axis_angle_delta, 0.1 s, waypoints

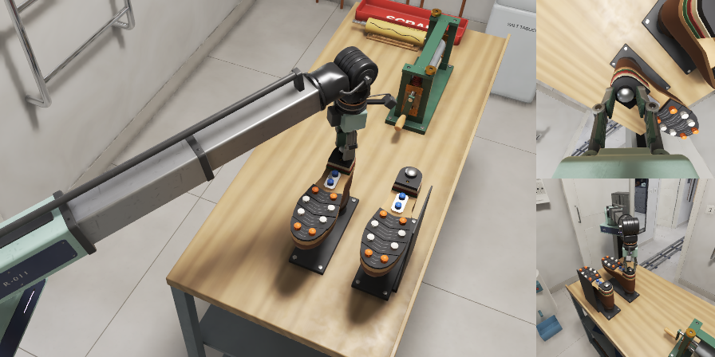R 776 563 221, 0 0 -100, 42 -91 0, 35. Base. Camera 740 -410 1210, -10 65 -75, 99 13 -1

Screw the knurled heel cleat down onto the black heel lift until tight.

position: 0.0 0.0 0.1; rotation: 0.00 0.00 -1.00 12.5; gripper: 2.2
base: 0.0 0.0 0.0
